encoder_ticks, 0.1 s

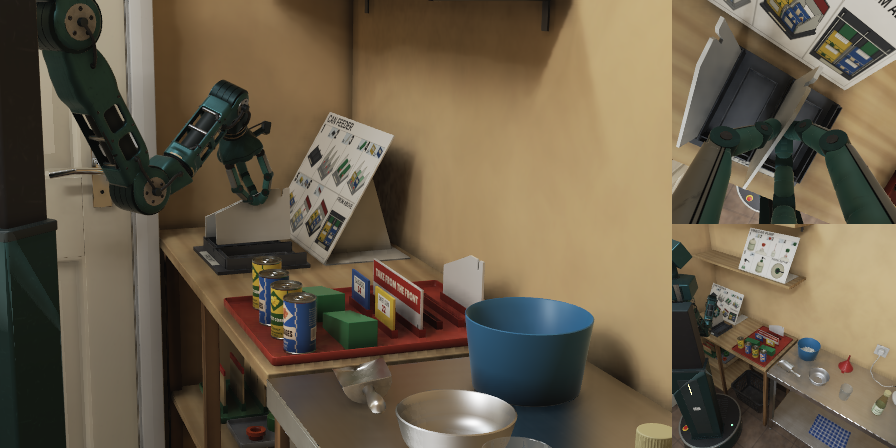R joints 11 20 111 29 -93 122, 556 -60 131, 29 -19 -94, -62 -78 -4, 0, tips 0 -12 153, 6 3 152, -6 3 151. Torso joints 723. Base. Camera -1314 -1400 587, 83 51 -22, 52 -85 1
2177,2279,3310,2373,989,3431,0,0,-12,153,6,3,152,-6,3,151,723,0,0,2048

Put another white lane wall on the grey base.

2191,2261,3294,2400,1022,3405,0,0,2,145,-11,-6,141,9,-5,141,723,0,0,2048
